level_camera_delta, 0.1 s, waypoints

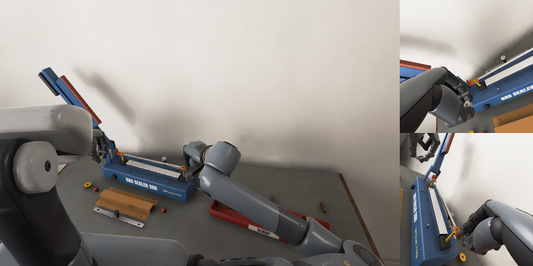R -39 534 620, -15 94 32, -45 -35 82, 0, tips 17 42 123, 24 54 124, 6 49 123, -14 43 57. L -343 510 648, 1 100 4, -16 4 -99, 8, tips 17 -34 123, 25 -59 125, 6 -59 124, -13 -41 61. Camera 673, -1 55 84, 100 2 0

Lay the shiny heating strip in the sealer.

R500502499500501500500t504510497i499490496m500497498r500500500 L500500500500500500492t500497499i500501500m500502500r500500499
